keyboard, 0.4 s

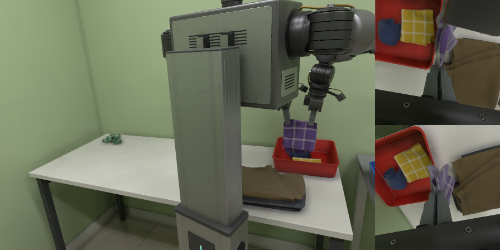R 498 360 1054, -7 98 16, -45 12 -89, 3. L 414 361 1097, 20 98 2, -45 11 -89, 3. Base. Camera 636, -2 30 95, 100 8 0

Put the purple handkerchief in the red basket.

R> d30 r2 s14 k1 q2 l1 x3 L> d29 r2 s17 q1 j1 z3
